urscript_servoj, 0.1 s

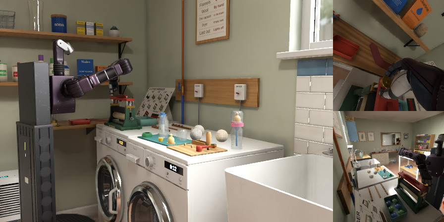R joints 117 25 -101 103 98 -51 25, 475 64 1068, 0 0 -100, 57 82 0, 34, tips 13 15 105, 20 62 106, 5 62 105, -8 33 56, -18 33 50. Torso joints 617. Base. Camera -815 -1772 1157, 71 70 -9, 70 -71 0
servoj([2.0338, 0.4351, -1.7592, 1.7935, 1.7168, -0.8979, 0.4414])
rq_move(147)
set_thumb([0.013, 0.015, 0.105])
set_index([0.020, 0.062, 0.106])
set_middle([0.005, 0.062, 0.105])
set_ring([-0.008, 0.033, 0.056])
set_little([-0.018, 0.033, 0.050])
set_torso([0.617])
set_base([0.000, 0.000, 0.0000])

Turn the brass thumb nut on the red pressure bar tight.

rq_move(174)
set_thumb([0.013, 0.020, 0.105])
set_index([0.020, 0.056, 0.106])
set_middle([0.005, 0.057, 0.105])
set_ring([-0.009, 0.033, 0.055])
set_little([-0.018, 0.033, 0.051])
set_base([0.000, 0.000, 0.0004])
